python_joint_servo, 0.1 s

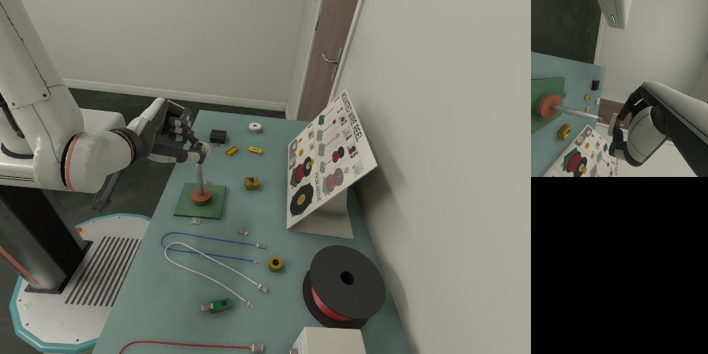R joints 42 18 130 29 106 107, 481 -33 201, 77 47 -43, -48 87 9, 10, tips 23 42 154, 26 85 157, 9 63 92, -15 60 82, -31 58 75. Torso joints 534. Base. Camera 610 -549 574, 6 75 -66, 99 2 11
arm.servo_j([0.733, 0.313, 2.264, 0.509, 1.842, 1.862])
arm.gripper.move(0.010)
arm.move_thumb(0.023, 0.042, 0.154)
arm.move_index(0.026, 0.085, 0.157)
arm.move_middle(0.009, 0.063, 0.092)
arm.move_ring(-0.015, 0.060, 0.082)
arm.move_little(-0.031, 0.058, 0.075)
torso.move(0.534)
base.move(0.000, 0.000, 0.000)

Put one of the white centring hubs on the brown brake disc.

arm.servo_j([0.733, 0.305, 2.272, 0.511, 1.823, 1.868])
arm.gripper.move(0.000)
arm.move_thumb(0.024, 0.046, 0.153)
arm.move_index(0.026, 0.082, 0.156)
arm.move_ring(-0.015, 0.060, 0.083)
arm.move_little(-0.030, 0.058, 0.075)
